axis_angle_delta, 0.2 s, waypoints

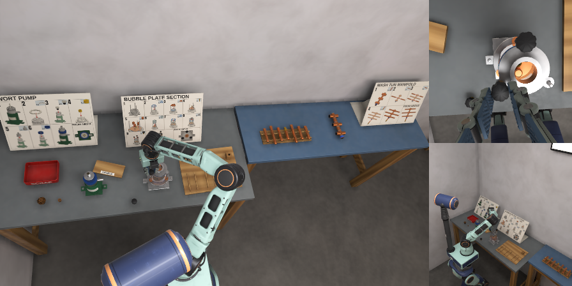R 462 85 189, -1 0 -100, 17 -99 0, 25. Base. Camera -142 161 1598, 44 -25 -86, -20 -96 18

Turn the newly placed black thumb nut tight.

position: 0.2 0.0 -0.2; rotation: -0.02 -0.01 -1.00 27.0; gripper: 1.6
base: 0.0 0.0 0.0
